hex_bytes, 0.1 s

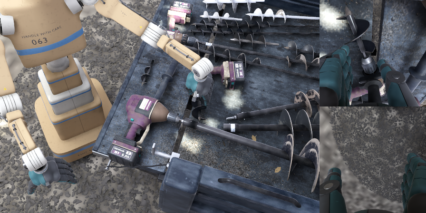R -456 1548 513, 0 100 0, 89 0 45, 156, tips 0 -96 181, 43 93 184, 14 93 184, -14 93 184, -43 93 184. L 220 1482 966, 1 98 19, -97 -3 26, 70, tips 0 26 193, 43 -70 193, 14 -70 193, -14 -70 193, -43 -70 193. Camera 1581, 2 86 51, 100 -2 0

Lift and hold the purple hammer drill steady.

8007FF8008008008000008008008008008008008008008008008008008008008008468657A187B89676A8518008008008007EC7F98007EC7F98007EC7F98007EC7F9
